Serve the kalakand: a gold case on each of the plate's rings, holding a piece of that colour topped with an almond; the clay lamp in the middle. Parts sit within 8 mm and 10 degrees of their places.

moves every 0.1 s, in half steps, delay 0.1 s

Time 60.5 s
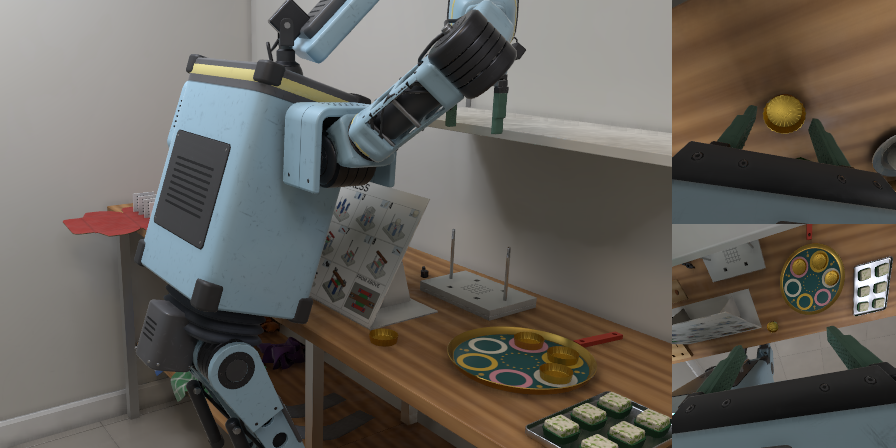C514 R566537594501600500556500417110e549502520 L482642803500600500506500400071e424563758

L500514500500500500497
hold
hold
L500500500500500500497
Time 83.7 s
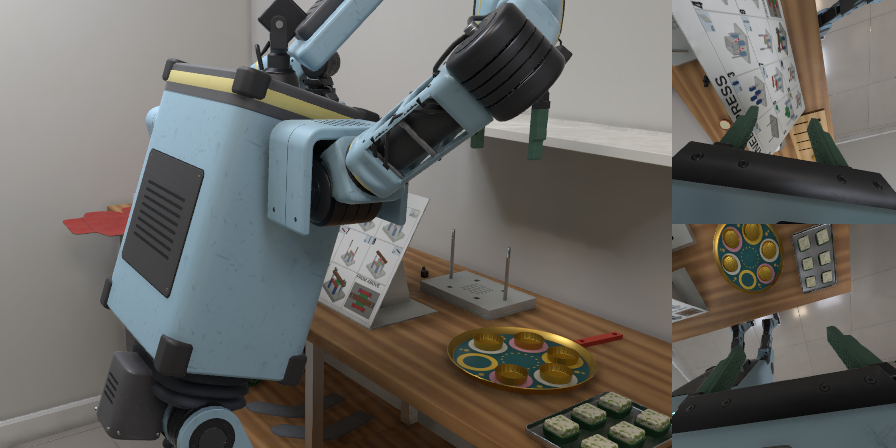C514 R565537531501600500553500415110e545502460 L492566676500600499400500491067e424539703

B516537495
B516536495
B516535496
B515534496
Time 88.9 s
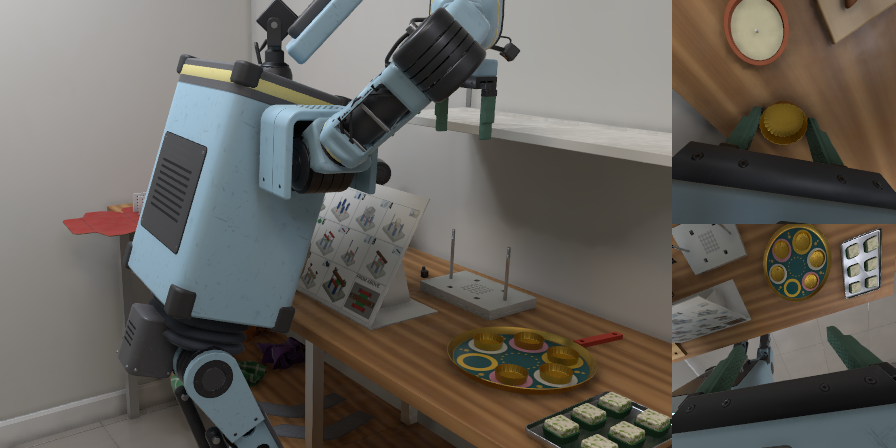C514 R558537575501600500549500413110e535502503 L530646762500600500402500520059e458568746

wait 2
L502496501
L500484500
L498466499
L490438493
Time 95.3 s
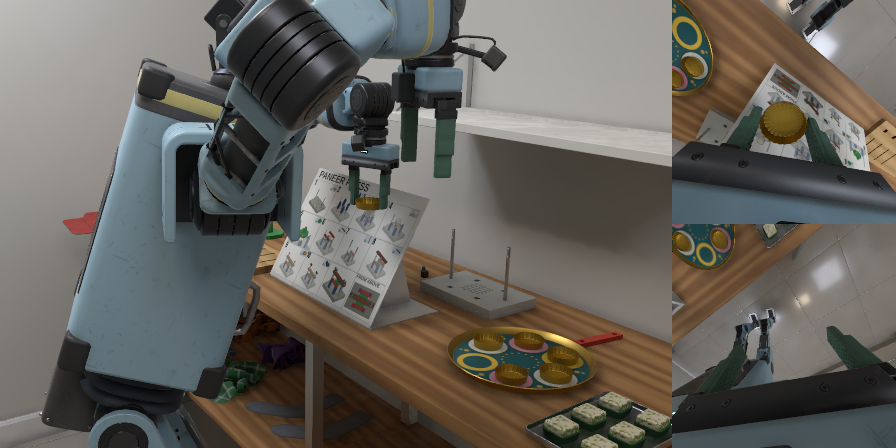C514 R531537490501600500525500403110e491502427 L523586617500600500416500555059e482542681

L567554408
L573556410498502499500
L575556415498502499500
L579554418498504499500e565522416
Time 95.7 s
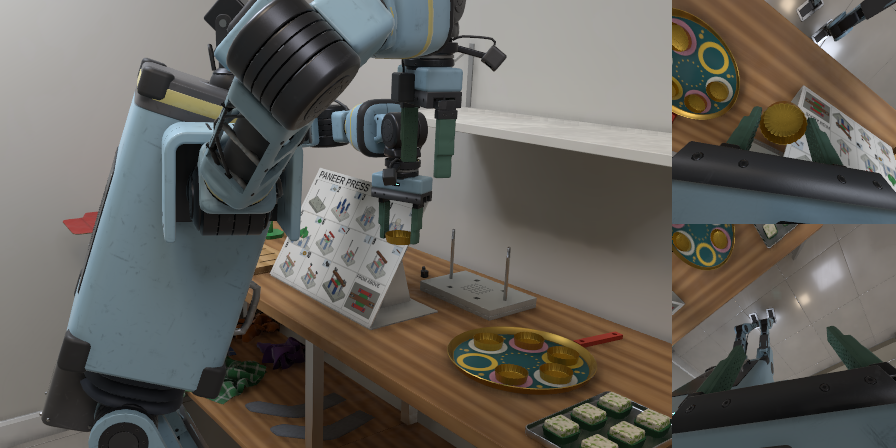C514 R531537490501600500525500403110e491502427 L540600595499600500418499557059e500548664

L582554421e558520411
L585560424501502498500
L584564428499502497500
L580572435499502497500
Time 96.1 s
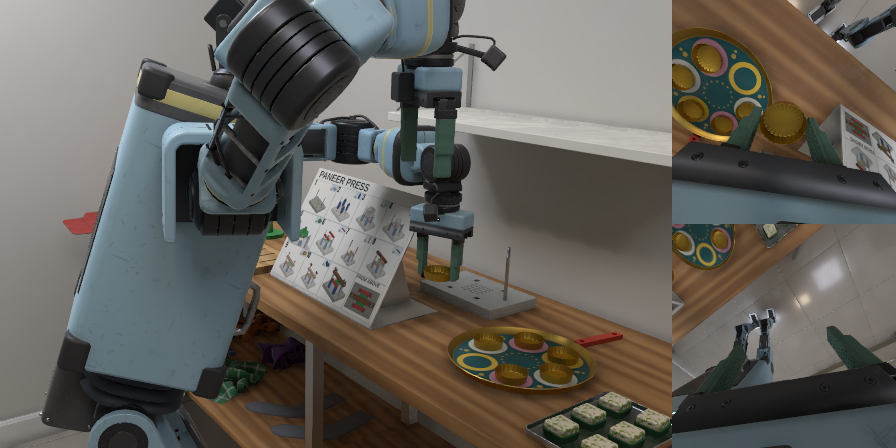C514 R531537490501600500525500403110e491502427 L556611580499600500419499559059e512554643

L575582442501502498500
L560590456501502498500
L543590470
L526574485
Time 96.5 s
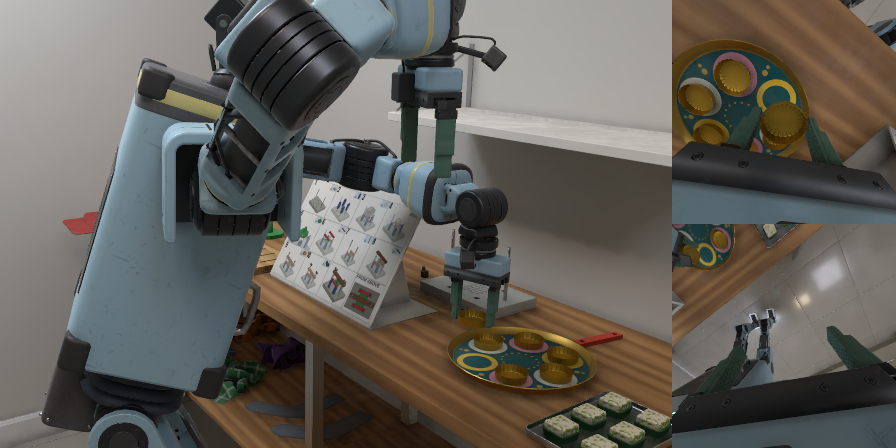C514 R531537490501600500525500403110e491502427 L569631569499600500420499560059e515565624

L513548498e498518480
L506524502498500499500
hold
hold
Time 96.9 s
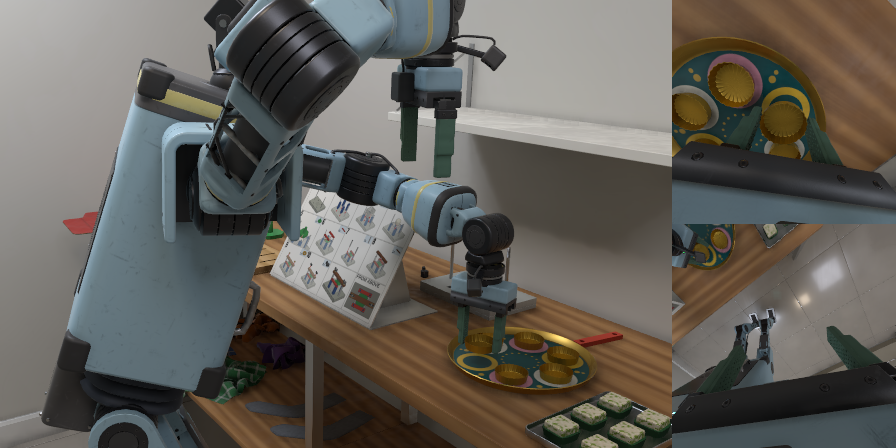C514 R531537490501600500525500403110e491502427 L570637569500600500420500560059e515567621

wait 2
L499508504
L498516508
L496522505
L499522502
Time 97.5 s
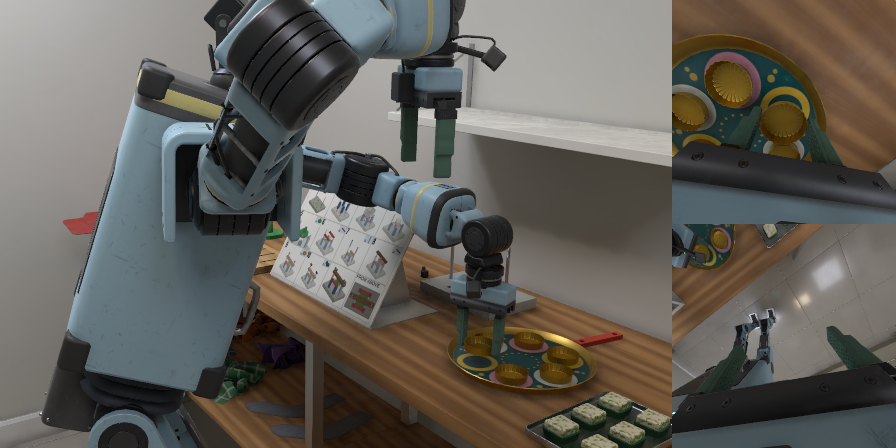C514 R531537490501600500525500403110e491502427 L570639570500600500420500560059e515569621

L500520500
L501514498
L501508498
hold
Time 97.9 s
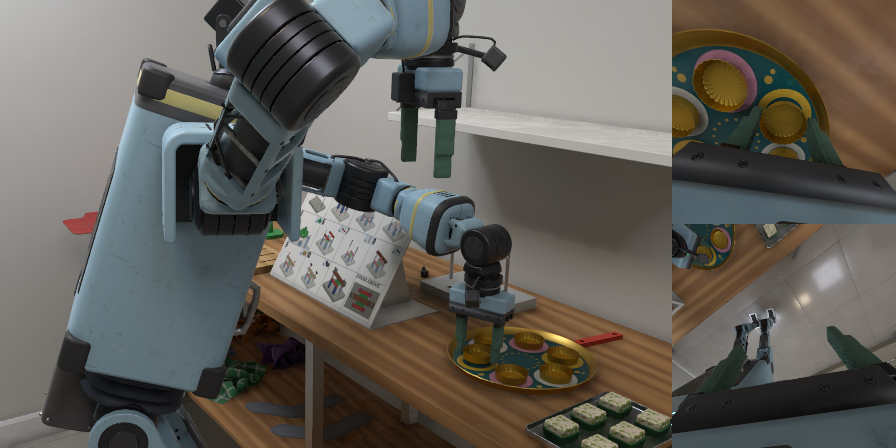C514 R531537490501600500525500403110e491502427 L570643570500600500420500560059e514571620

hold
L499500502500500500508
hold
hold
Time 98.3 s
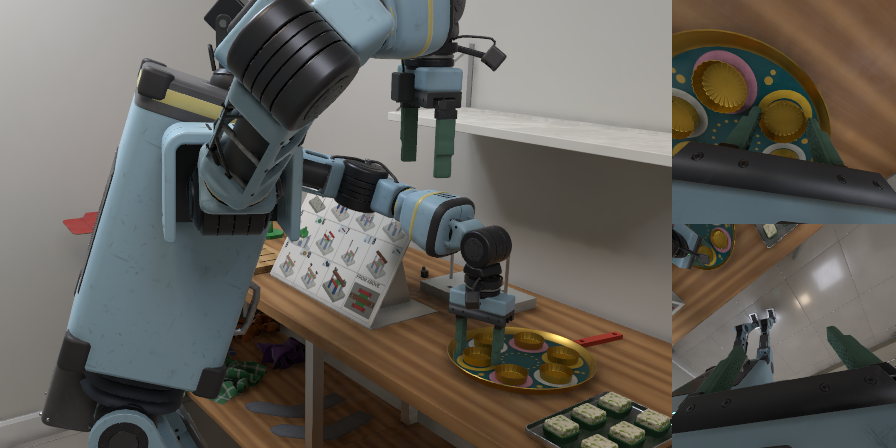C514 R531537490501600500525500403110e491502427 L570643570500600500420500560067e514571621

hold
L500498500
L500486500
L497466501
L489436507501498498500
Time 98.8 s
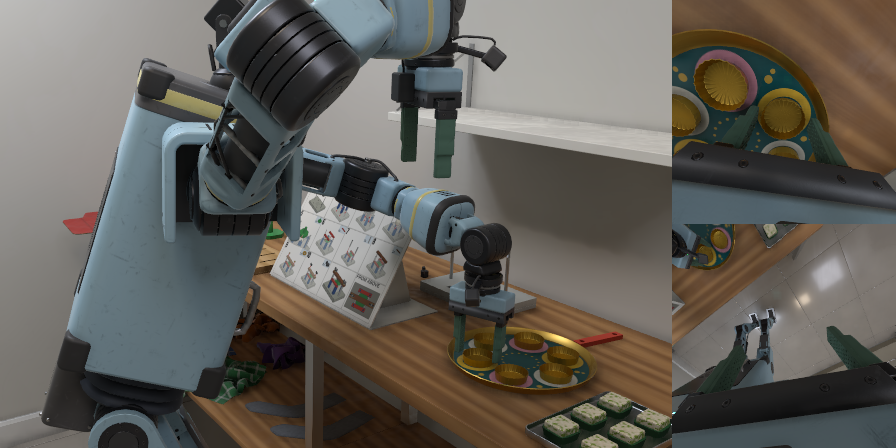C514 R531537490501600500525500403110e491502427 L570640570500600500420500560067e515569622

L477412514501494498500e504452547
L461402523500488500500e499444563
L448402532499484502500e490448570
L439404539499482502500e484452575
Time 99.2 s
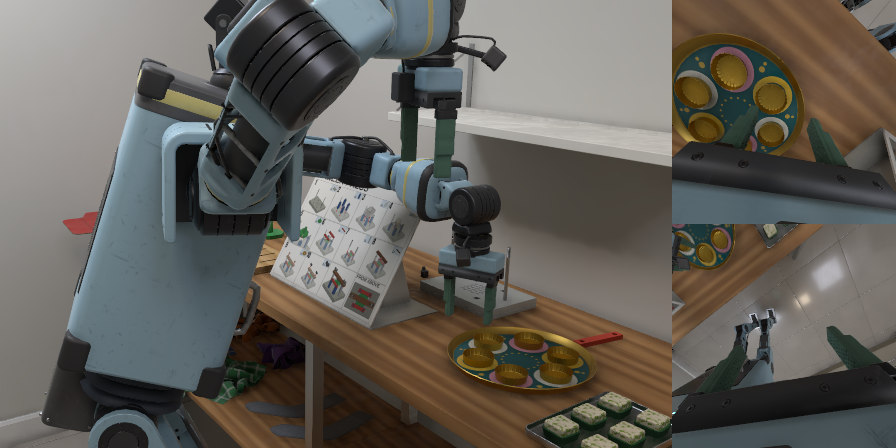C514 R531537490501600500525500403110e491502427 L560616576501600500414501552067e514558635

L434406542502480501500
L430410543501480503500
L429408545499480502500
L429412545499478502500
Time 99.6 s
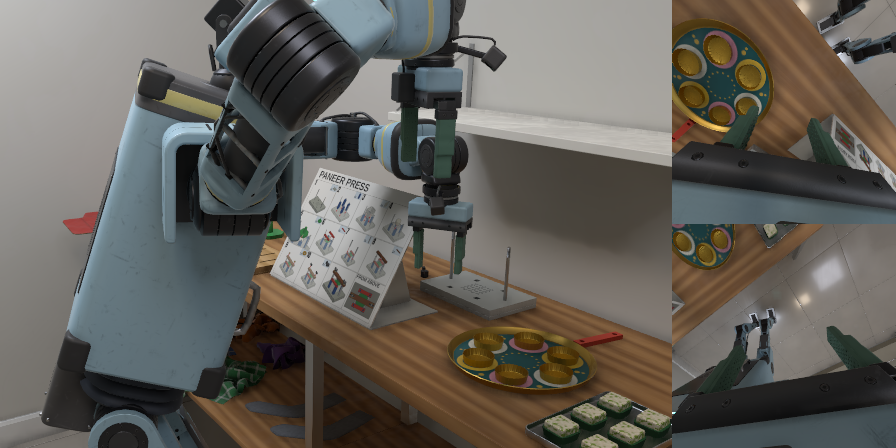C514 R531537490501600500525500403110e491502427 L547599584501600500408501540067e508548651

L429412545501478503500e466450554
L429412545501478503500e463446551
L430412543501480503500
L433418539501480503500
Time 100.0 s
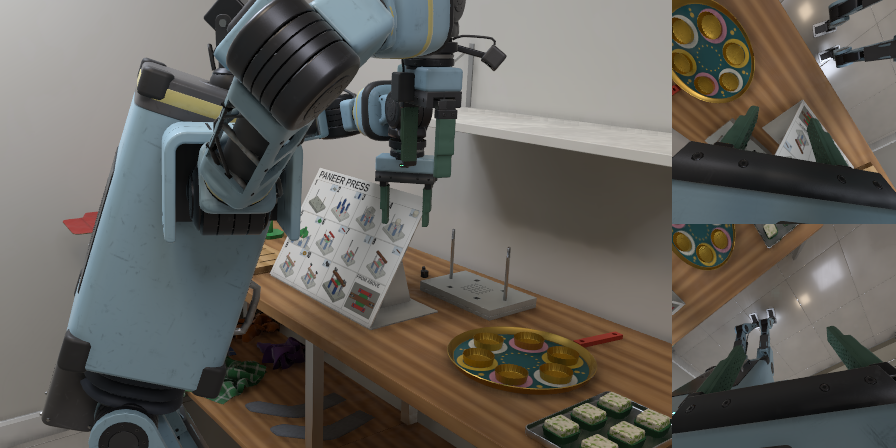C514 R531537490501600500525500403110e491502427 L532579593501600500403501525067e500538662

L440426537500482500500e454438538
L456446526499486502500e459442529
L474466515499492502500
L489484507
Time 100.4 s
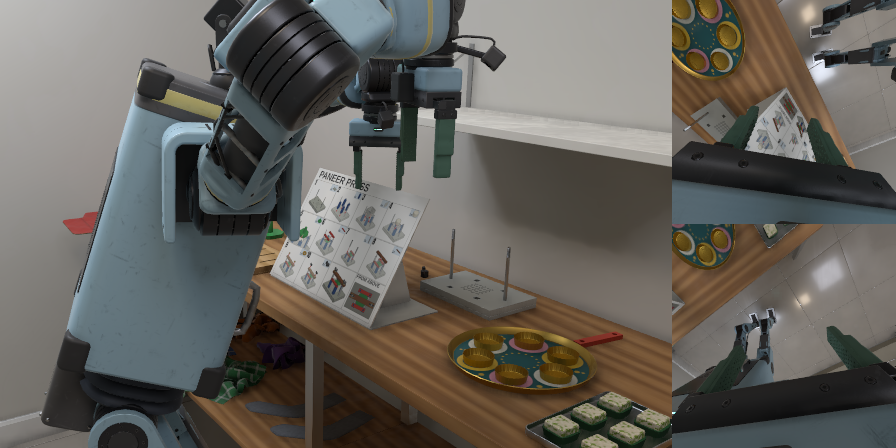C514 R531537490501600500525500403110e491502427 L522566599501600500401501514067e492527669

hold
L500500500
hold
hold
B500501500
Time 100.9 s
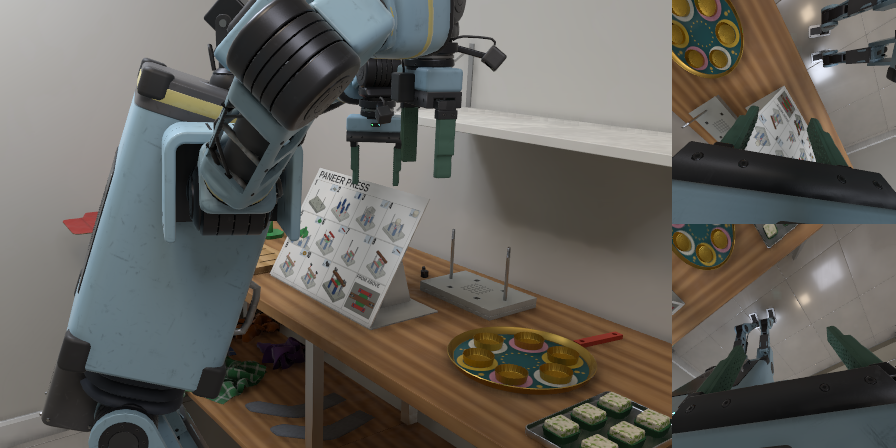C514 R531537490501600500525500403110e491502427 L522566599500600500401500514067e492527669

B500503500
B501506501
B501508502
B501510502
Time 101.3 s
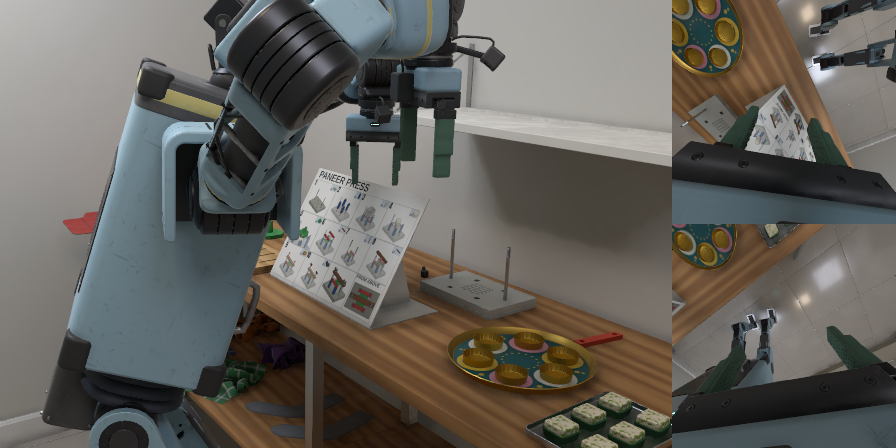C514 R531537493501600500526500403110e491502429 L521566601500600500401500514067e491527671

B501512501
B501515502
B501517503
B501519503
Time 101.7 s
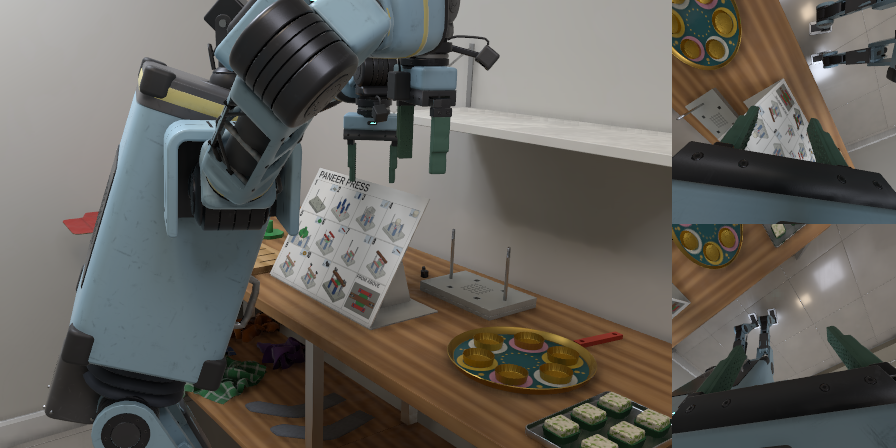C514 R530537499501600500526500403110e491502435 L520566608500600500401500513067e489527678

B501521503
B502523503
B502524503
B502526504
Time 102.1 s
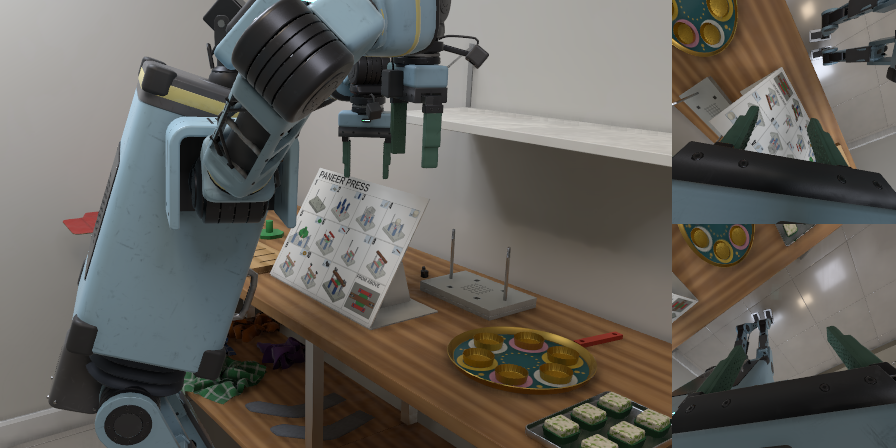C514 R529537512501600500527500404110e490502446 L517566620500600500401500512067e486527688

B502528504
B502530504
B502531504
B502532505
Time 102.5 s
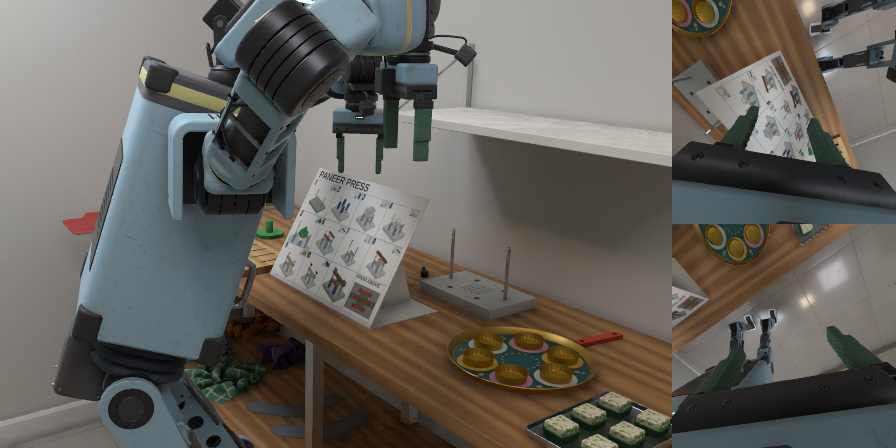C514 R527537524501600500528500404110e489502459 L514566633500600500401500511067e482527701

B503533505
B503534505
B503536505
B502537506
